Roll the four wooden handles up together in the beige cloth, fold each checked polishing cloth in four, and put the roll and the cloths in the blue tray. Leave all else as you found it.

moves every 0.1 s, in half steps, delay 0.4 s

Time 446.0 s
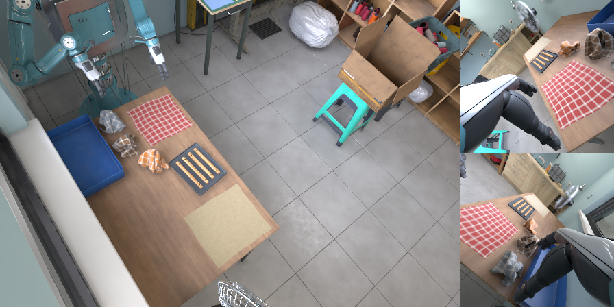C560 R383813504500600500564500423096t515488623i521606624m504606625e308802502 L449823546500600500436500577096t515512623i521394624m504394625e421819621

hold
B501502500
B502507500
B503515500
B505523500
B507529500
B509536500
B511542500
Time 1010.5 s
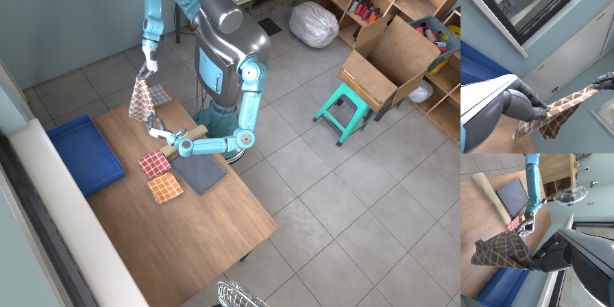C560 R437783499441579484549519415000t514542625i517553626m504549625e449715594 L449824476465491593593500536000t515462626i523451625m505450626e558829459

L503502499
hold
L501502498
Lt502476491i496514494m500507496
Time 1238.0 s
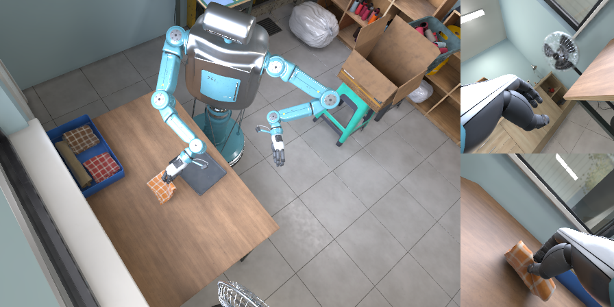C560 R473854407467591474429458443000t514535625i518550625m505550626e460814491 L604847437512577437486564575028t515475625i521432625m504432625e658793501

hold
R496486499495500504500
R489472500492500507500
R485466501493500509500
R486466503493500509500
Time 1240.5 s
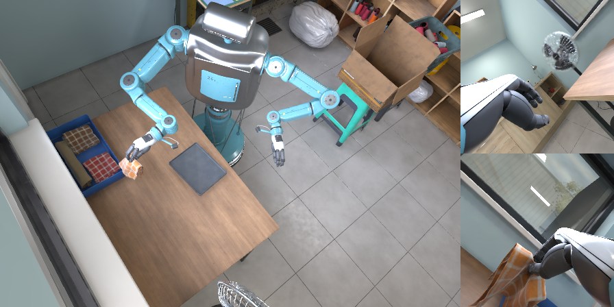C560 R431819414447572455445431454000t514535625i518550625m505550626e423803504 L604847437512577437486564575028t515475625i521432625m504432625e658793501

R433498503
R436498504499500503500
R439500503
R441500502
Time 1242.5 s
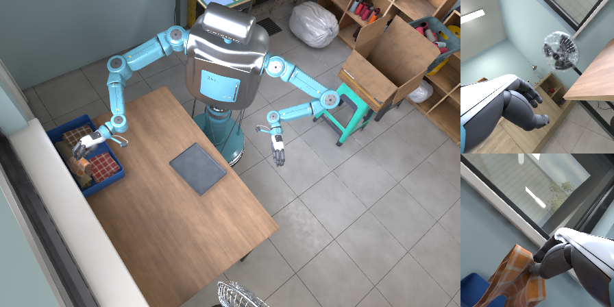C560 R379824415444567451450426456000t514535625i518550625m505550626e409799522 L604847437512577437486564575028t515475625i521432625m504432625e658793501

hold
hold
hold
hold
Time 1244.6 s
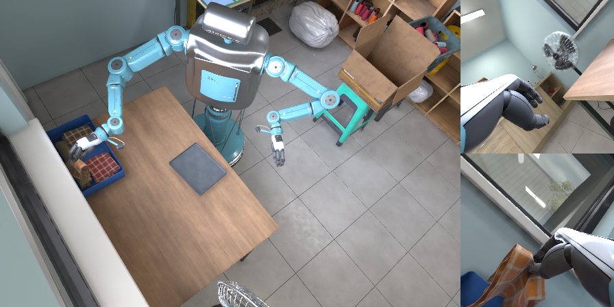C560 R375827413444567451449426456000t514535625i518550625m505550626e410800520 L604847437512577437486564575028t515475625i521432625m504432625e658793501

R499524504501500497500e501502497
R508522510505500496500
R516518515506500494500
R521518518506500494500
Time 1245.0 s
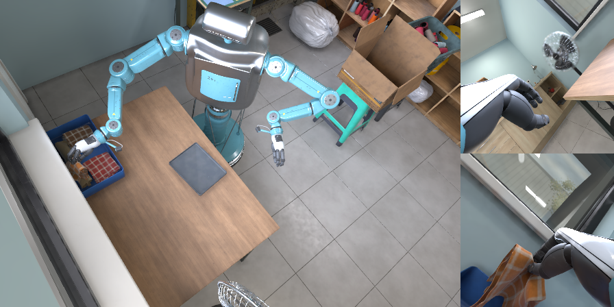C560 R373831413444567451449426456000t514535625i518550625m505550626e412802519 L604847437512577437486564575028t515475625i521432625m504432625e658793501

R524516519507500491500
R524516521507500491500
R523514522507500491500
R524516519509500490500
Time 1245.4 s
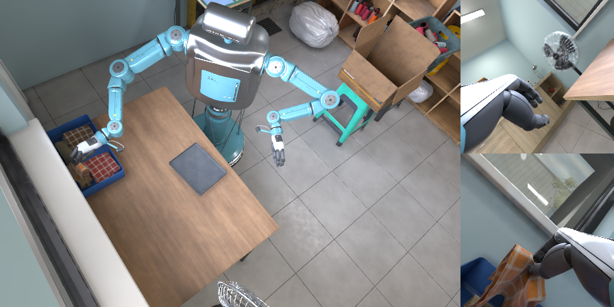C560 R375836415446570453447429454000t514535625i518550625m505550626e410802521 L604847437512577437486564575028t515475625i521432625m504432625e658793501

R522516520511500490500
R521518518510500488500
R519518519512500485500
R519520517512500487500
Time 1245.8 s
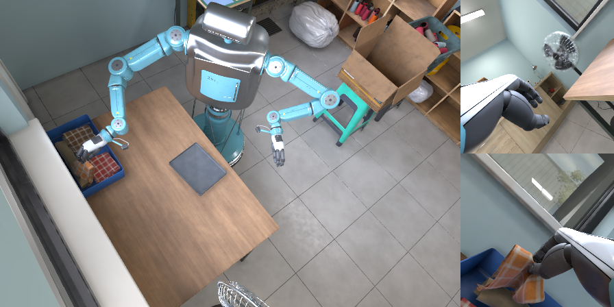C560 R380840420451576457443435450000t514535625i518550625m505550626e409802524 L604847437512577437486564575028t515475625i521432625m504432625e658793501

R518520515512500487500
R518520515512500487500
R515516512510500488500
R512514510510500488500
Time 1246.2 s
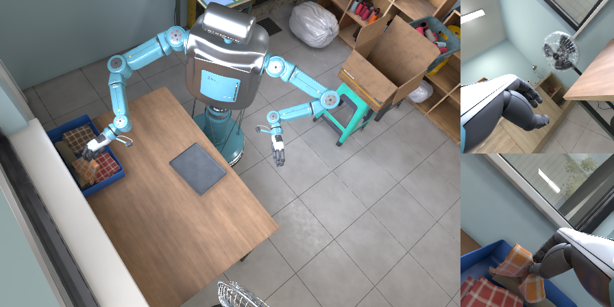C560 R385844424459584464437445445000t514535625i518550625m505550626e407801526 L604847437512577437486564575028t515475625i521432625m504432625e658793501

R512514509509500488500
R509514507509500490500
R508514506509500490500
R508512506507500491500e499492496
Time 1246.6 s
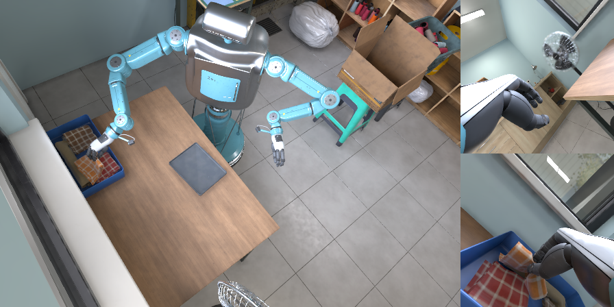C560 R389848427467590471432456441000t514535625i518550625m505550626e407801526 L604847437512577437486564575028t515475625i521432625m504432625e658793501

R506512506507500491500
R506510504507500491500
R505510502507500491500
R505510502506500494500
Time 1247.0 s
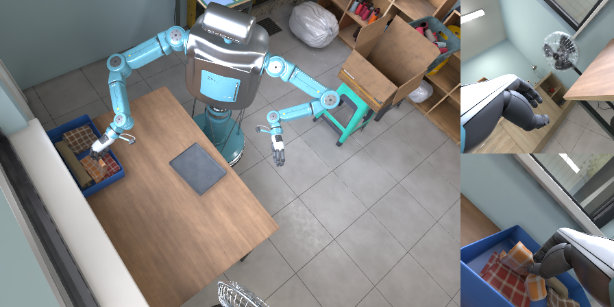C560 R391851429474594477429465438000t515535625i518550625m505550626e407800526 L604847437512577437486564575028t515475625i521432625m504432625e658793501

R503506503
hold
hold
hold
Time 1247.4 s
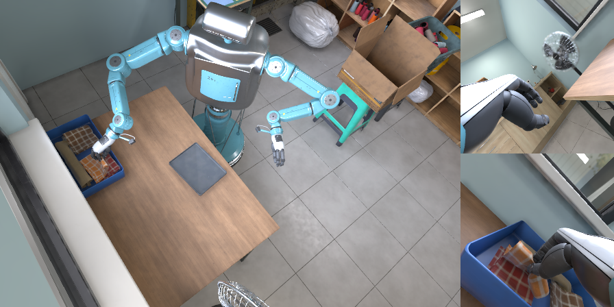C560 R393854430480596482427473437000t515535625i518550625m505550625e407800525 L604847437512577437486564575028t515475625i521432625m504432625e658793501

R500506500503500497500
R501512502504500494500
R503514501504500494500
R503516501506500494500
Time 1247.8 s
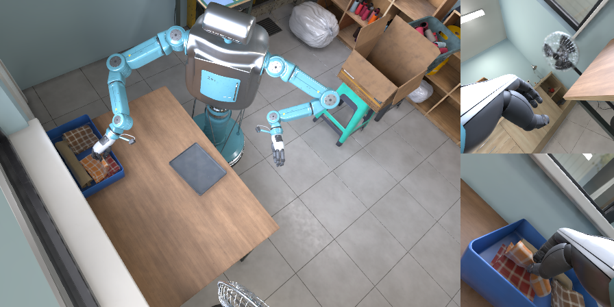C560 R393854430480596483427474437000t515535625i518550625m505550625e407800525 L604847437512577437486564575028t515475625i521432625m504432625e658793501

R500518500507500491500
R500520500507500491500
R498522501506500494500
R500522500506500494500
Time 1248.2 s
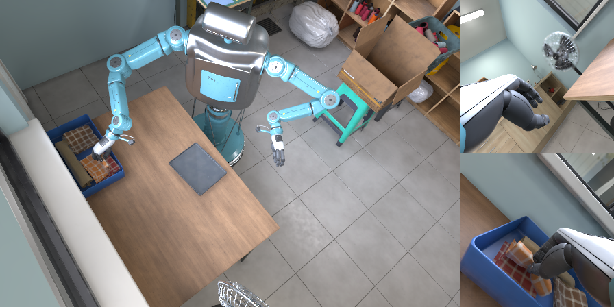C560 R394858431485598487426480436000t515535625i518550625m505550625e408800524 L604847437512577437486564575028t515475625i521432625m504432625e658793501

R499520498506500494500
R497516499504502494500
R497514499503500497500
R497512499503500497500
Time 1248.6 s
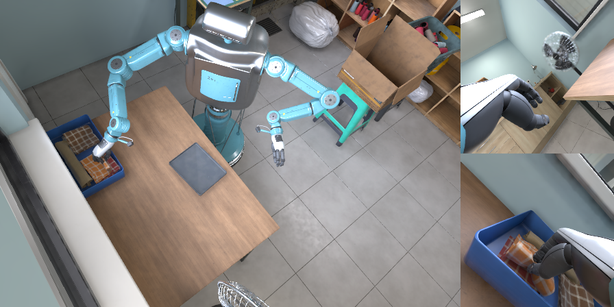C560 R394862431490599491425487435000t515535625i518550625m505550625e409801523 L604847437512577437486564575028t515475625i521432625m504432625e658793501

R499508498
hold
hold
hold
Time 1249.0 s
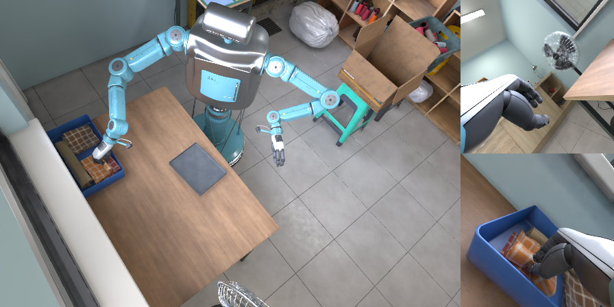C560 R393865431493600495425491435000t515535625i518550625m505550625e410802521 L604847437512577437486564575028t515475625i521432625m504432625e658793501

hold
R498500501501500497500t503520493i501487495m500495497
R498500501503500497500t501508497i502500499m499505499
R497498499503500497500t501495499i502513500m499513500
R499498498504500494500t500492500i502517501m500513500
R499498498504500494500t500489500i502519499m500513500
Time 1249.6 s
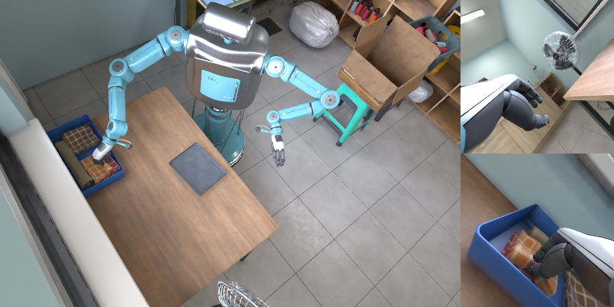C560 R393866431494600495424492435000t515535625i518550625m505550625e410802521 L604847437512577437486564575028t515475625i521432625m504432625e658793501

R500500500503498497500t500494500i501509499m500507500
hold
R500500500502500499500
hold
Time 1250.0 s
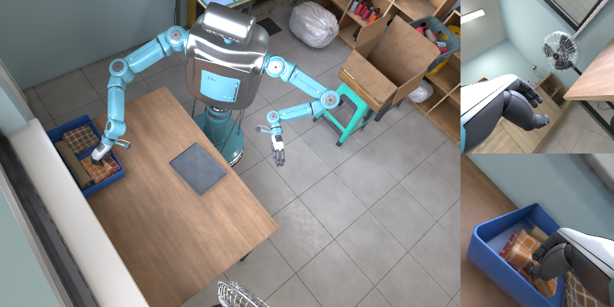C560 R393865431498600498424497435017t515530624i521562626m504563625e411801520 L604847437512577437486564575028t515475625i521432625m504432625e658793501

hold
hold
hold
R503494501501500497500
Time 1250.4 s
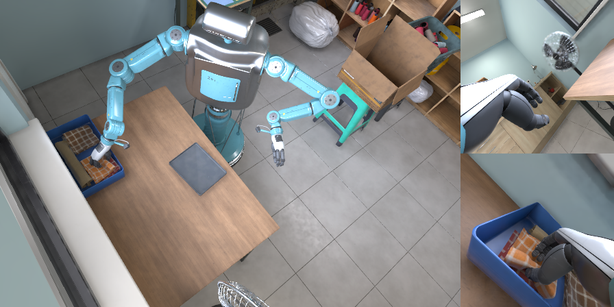C560 R393865431499600499425498434027t515526624i521568625m504568625e411801519 L604847437512577437486564575028t515475625i521432625m504432625e658793501

R503486501502500495500
R503480501502500495500
R505478502504500494500
R505476502
R501474502
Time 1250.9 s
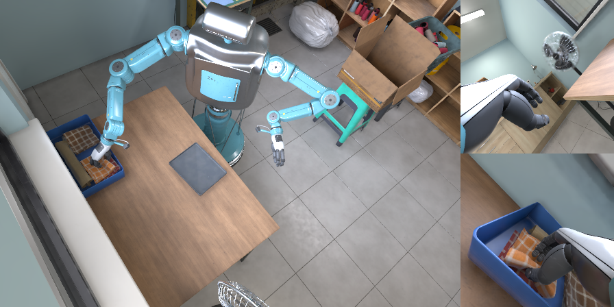C560 R394864431500600500424500434027t515526624i521568625m504568625e411801519 L604847437512577437486564575028t515475625i521432625m504432625e658793501

R500474500502500499500
R502476499
R502480499501500497500
R500484500e497486497
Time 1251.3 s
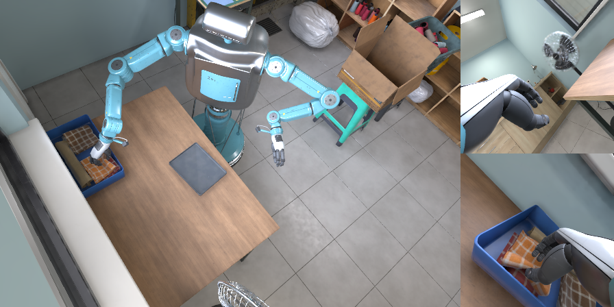C560 R394859431503600502425503434027t515526624i521568625m504568625e410799520 L604847437512577437486564575028t515475625i521432625m504432625e658793501

hold
hold
hold
R500500500
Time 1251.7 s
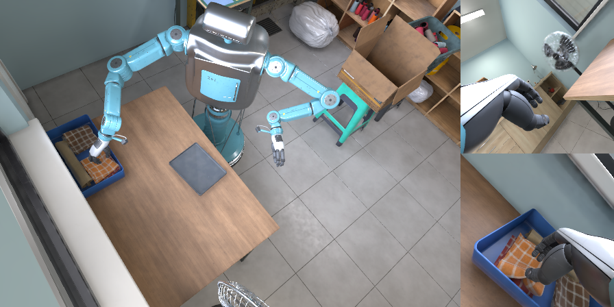C560 R395854431504600503425505435027t515526624i521568625m504568625e409796519 L604847437512577437486564575028t515475625i521432625m504432625e658793501

Rt500503500i500499500m500498500
R494504502t500505500i500497500m500496500
R490508501501502502500m500496500
R490512501t500504500i500496500m500496500
R492516501502502499500t500503500i500497500m500497500
R494518500502502499500i500496500
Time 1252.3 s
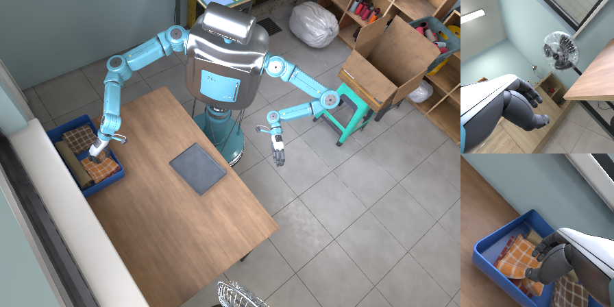C560 R395854431504600503425505434025t515527624i521567625m504567625e409796519 L604847437512577437486564575028t515475625i521432625m504432625e658793501

R496520501502502499500i500499500
R499524503502504499500t501508498i499496499m500497499
R501526504t500501500i499500500m500499500
R503526503t500506498i500496499m500498499
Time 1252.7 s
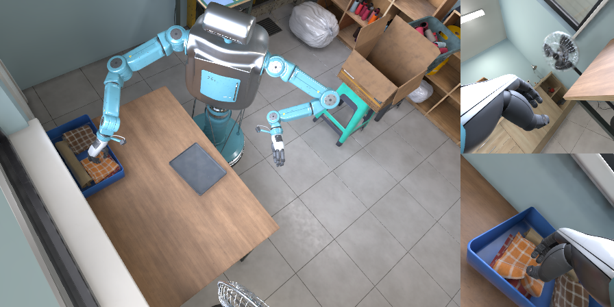C560 R392857432504600504424506436015t515532624i521563625m504562625e410797518 L604847437512577437486564575028t515475625i521432625m504432625e658793501

R501524504499500498500t499496501i500501501m500501501
R501520504
R504518505
R504516505
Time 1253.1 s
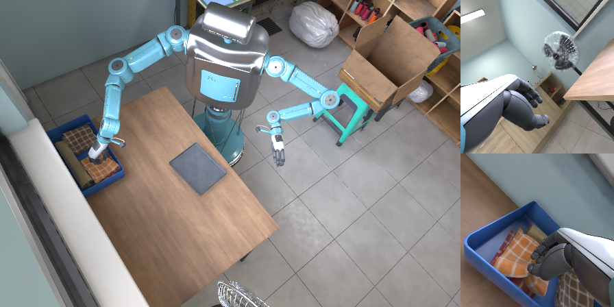C560 R392862432505600505422507437009t516536623i521561625m504560625e411799518 L604847437512577437486564575028t515475625i521432625m504432625e658793501

R503512503
R503506501
hold
hold
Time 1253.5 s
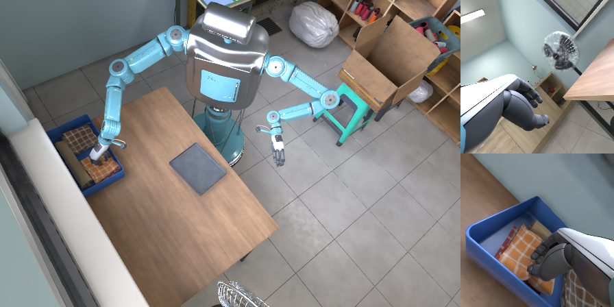C560 R393867433505600504422507437013t515533624i521561625m504561625e411801518 L604847437512577437486564575028t515475625i521432625m504432625e658793501

hold
R497490499
R497478497
R497468497499500503500
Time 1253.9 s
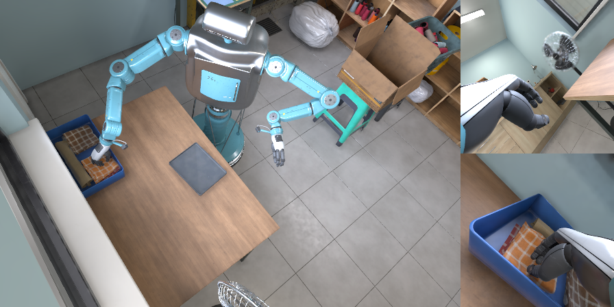C560 R394868433505600504423507437013t515533624i521561625m504561625e411801519 L604847437512577437486564575028t515475625i521432625m504432625e658793501

R497464499
R500460500499500503500
R500456500497502503500
R501456502497500503500
R503462503498500505500
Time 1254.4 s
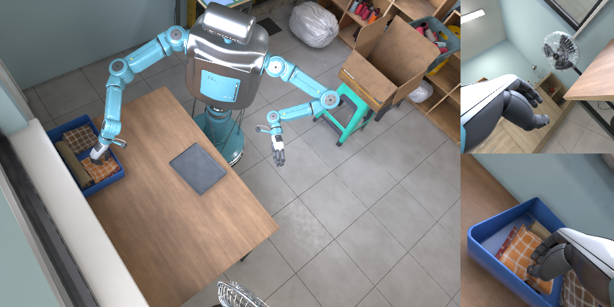C560 R393863433504600504422506437013t515533624i521561625m504561626e410799519 L604847437512577437486564575028t515475625i521432625m504432625e658793501

R503468503498500505500e490482508
R505474502497500503500
R503486501
hold
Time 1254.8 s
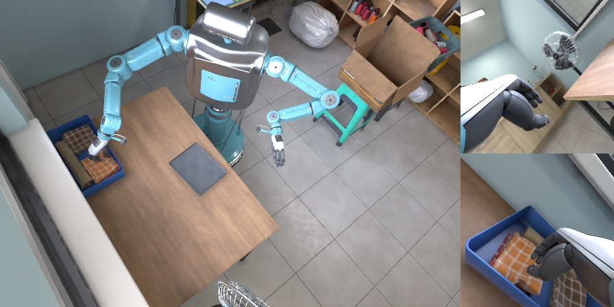C560 R393854433502600502422503437013t515533624i521561625m504561626e408796521 L604847437512577437486564575028t515475625i521432625m504432625e658793501

R500500500
hold
R501498502t500497500i500502500m500503500
R499488504t500492500i500508500m500508500
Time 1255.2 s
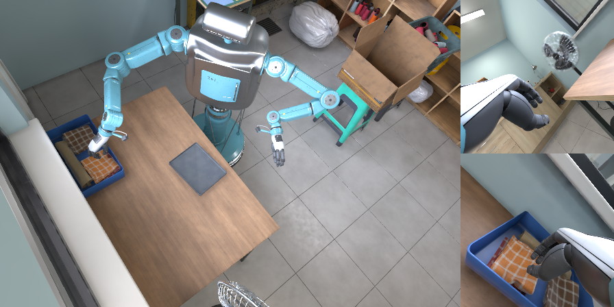C560 R393849433500600500422500437013t515533624i521561625m504561626e407794522 L604847437512577437486564575028t515475625i521432625m504432625e658793500

R499478509498498501500t500487500i500513500m500513500
R500472513497496503500t500483500i500516500m500516500
R501472515t500482500i500517500m500517500
R502472516497498503500t500482500i500518500m500518500
R500472519497498503500t500482500i500518500m500518500
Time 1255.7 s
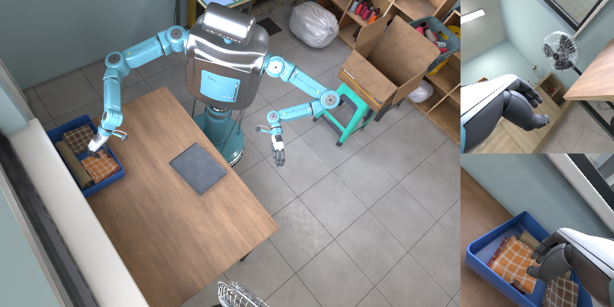C560 R393847434500600500422500437023t515528624i521566625m504566625e406793524 L604847437512577437486564575028t515475625i521432625m504432625e658793500

R502472523497496503500t501485500i500514500m500518499
R502472525497496503500t500484498i500514498m500515499
R506472530497494503500
R508472533497494503500t500494499
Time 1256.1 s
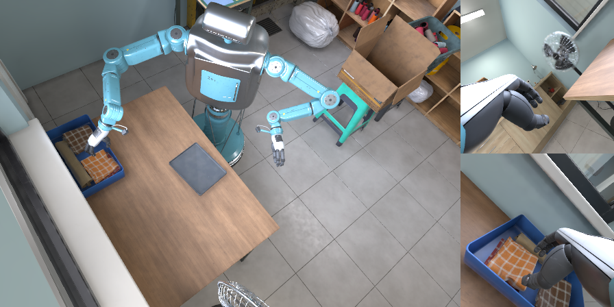C560 R394841437497600498424496436067t515506625i521588626m504588626e403791528 L604847437512577437486564575028t515475625i521432625m504432625e658793500

R510472539495494504500
R511472543495494504500
R512474547496492506500
R513476548496492506500
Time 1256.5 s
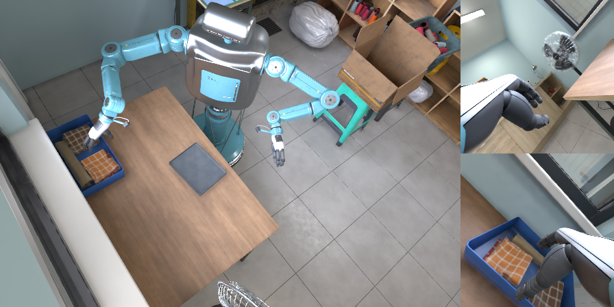C560 R394835443494600495426492433096t515489623i521605624m504605625e400788536 L604847437512577437486564575028t515475625i521432625m504432625e658793500

R514478550495492504500
R514480552497492503500
R514484552497492503500
R514486550497494503500
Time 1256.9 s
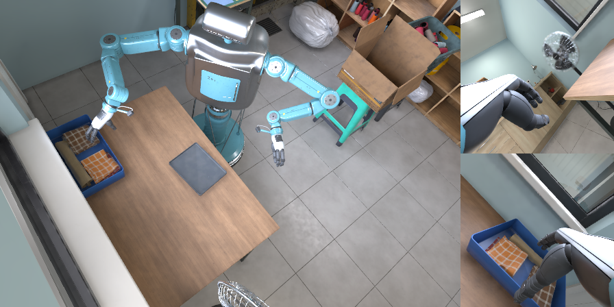C560 R397829452490599490430486430096t515487623i521605624m504606625e398785547 L604847437512577437486564575028t515475625i521432625m504432625e658793501

R513488548497494503500
R512488547496492501500
R512490547498492501500
R512490545498494501500
